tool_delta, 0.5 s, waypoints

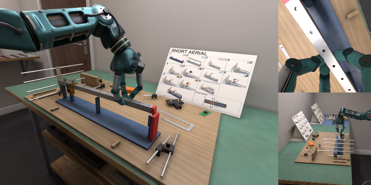R -30 194 417, 4 100 -2, -100 4 4, 9, tips 0 -6 151, 23 13 152, -5 3 152. Base. Camera 315, 2 38 93, 100 -5 0

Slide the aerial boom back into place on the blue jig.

R499505500500500501501t500519488i474485485m526485478 B500500500
